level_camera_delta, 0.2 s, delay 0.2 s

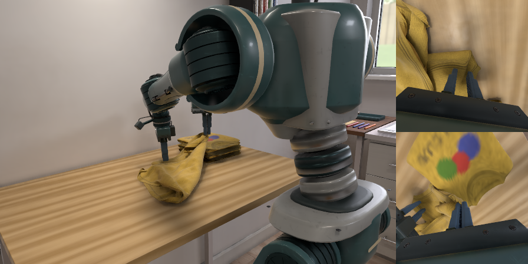R 28 271 1141, 0 100 0, 99 0 12, 2. L -131 357 1109, 5 100 1, -20 0 98, 22. Base. Camera 1186, -1 23 97, 100 2 0

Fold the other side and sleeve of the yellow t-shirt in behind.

R500500500500500500501 L500505501500500500500 B500500500
